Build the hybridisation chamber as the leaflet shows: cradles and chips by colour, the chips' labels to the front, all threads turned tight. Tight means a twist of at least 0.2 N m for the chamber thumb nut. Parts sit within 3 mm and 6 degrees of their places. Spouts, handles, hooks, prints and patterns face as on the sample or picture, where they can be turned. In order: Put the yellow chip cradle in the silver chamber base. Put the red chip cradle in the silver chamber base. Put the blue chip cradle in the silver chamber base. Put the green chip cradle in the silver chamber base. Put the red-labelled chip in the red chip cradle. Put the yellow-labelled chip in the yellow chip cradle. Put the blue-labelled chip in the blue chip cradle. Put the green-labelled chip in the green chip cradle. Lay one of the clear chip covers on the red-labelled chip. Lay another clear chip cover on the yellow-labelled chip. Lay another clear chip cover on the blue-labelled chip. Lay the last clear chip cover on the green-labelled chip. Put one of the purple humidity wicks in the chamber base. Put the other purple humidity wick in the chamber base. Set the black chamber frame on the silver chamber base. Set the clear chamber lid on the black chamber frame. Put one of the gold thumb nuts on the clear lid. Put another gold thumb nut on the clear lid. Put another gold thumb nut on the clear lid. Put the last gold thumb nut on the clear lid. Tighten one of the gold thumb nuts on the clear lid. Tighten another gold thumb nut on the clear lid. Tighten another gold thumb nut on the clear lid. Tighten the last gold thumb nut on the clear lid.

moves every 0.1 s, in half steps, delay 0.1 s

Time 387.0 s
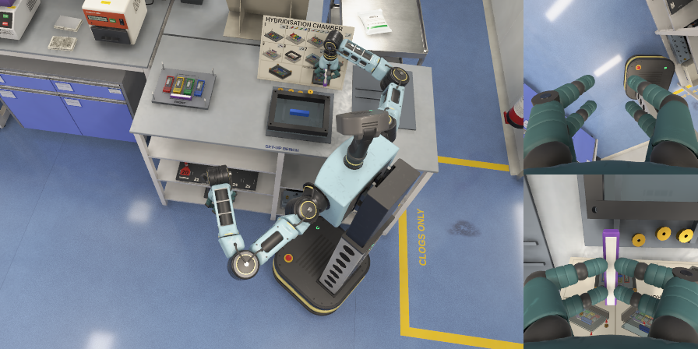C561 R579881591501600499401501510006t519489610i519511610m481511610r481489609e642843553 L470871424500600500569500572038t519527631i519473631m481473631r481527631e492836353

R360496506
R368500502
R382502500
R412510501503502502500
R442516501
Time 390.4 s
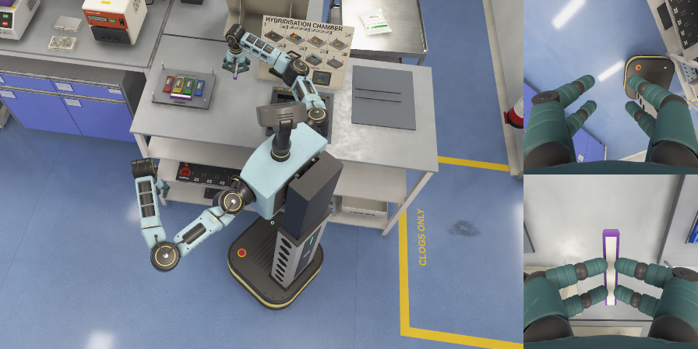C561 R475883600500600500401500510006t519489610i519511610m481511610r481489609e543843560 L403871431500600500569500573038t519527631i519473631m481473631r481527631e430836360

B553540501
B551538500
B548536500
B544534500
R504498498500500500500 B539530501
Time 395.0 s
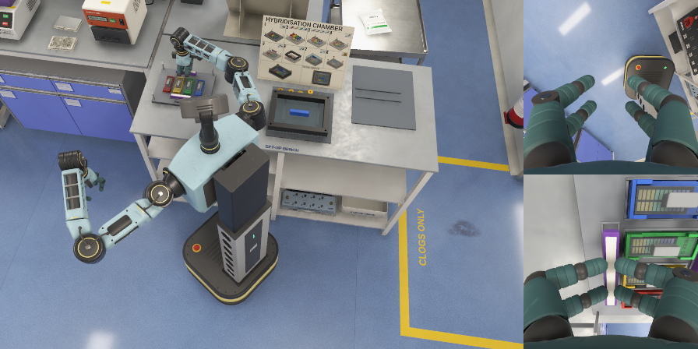C561 R418899610500600500487500401006t519489610i519511609m481511610r481489609e482847566 L346871436500600500569500573038t519527631i519473631m481473631r481527631e369836366

R503526500501500506500
R504520498
R504512498
R504506498500500500500
R504504498500500497500
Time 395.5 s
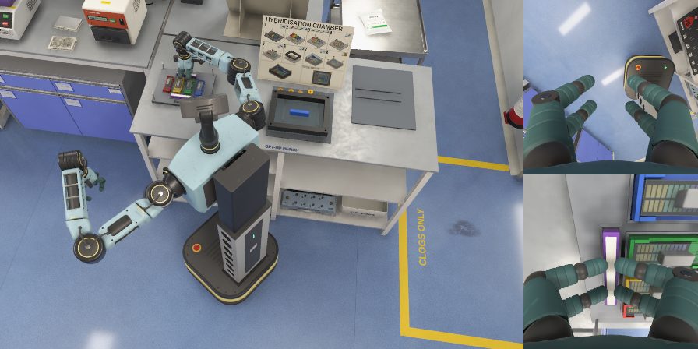C561 R418904610496600501487500401006t519489610i519511609m481511610r481489609e484849566 L346871437500600500569500573038t519527631i519473631m481473631r481527631e369836366

R503504500499500494500
R501504498498500493500
hold
hold
hold
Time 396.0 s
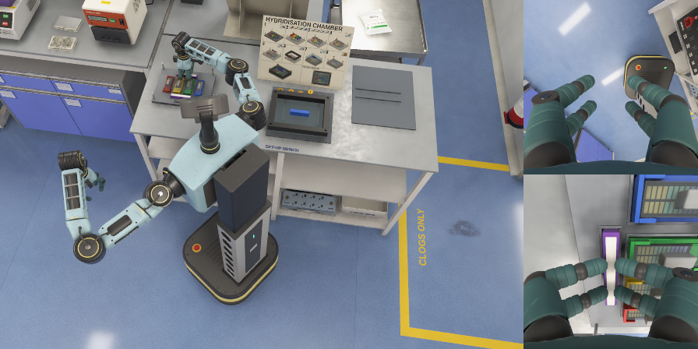C561 R418905610500600500487500401006t519489610i519511609m481511610r481489609e481849566 L346871436500600500569500573038t519527631i519473631m481473631r481527631e369836366

hold
Rt500501499i500498499m500497498r500502498
Rt500500501i500500501m500500501r500500501
Rt500498500i500502500m500502500r500498500
Rt500497500i500504500m500504500r500497500
Rt500497500i500503500
Rm500502500
hold
R503498500
hold
Rt500500499
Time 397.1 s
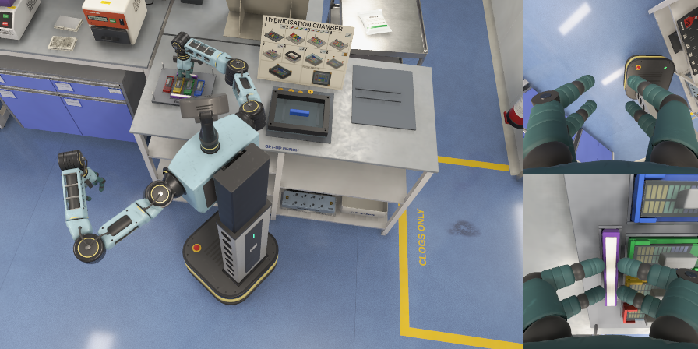C561 R418905610500600500487500401012t519486610i519514610m481514610r481486609e481849566 L346871436500600500569500573038t519527631i519473631m481473631r481527631e369836366

hold
R501498498
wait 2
R503486500
R503470500
R503446500
R502426497
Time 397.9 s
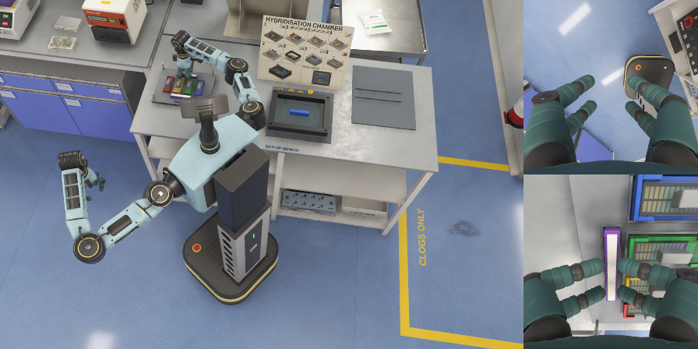C561 R418902610500600500487500401012t519486609i519514610m481514610r481486609e481848566 L346871437500600500569500573038t519527631i519473631m481473631r481527631e369836366

R501414498
R501416498
R501430498
R502448497
R504470498
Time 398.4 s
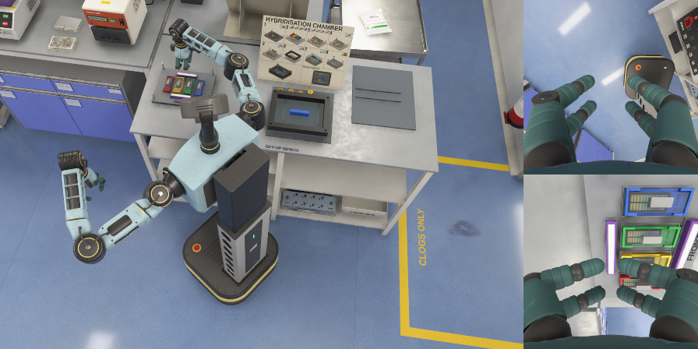C561 R418885610500600500487500401012t519486609i519514610m481514610r481486609e481841567 L346871436500600500569500573038t519527631i519473631m481473631r481527631e369836366

R503486500
hold
R501498498
hold
hold
Rt500498503i500501502m500501502r500498503
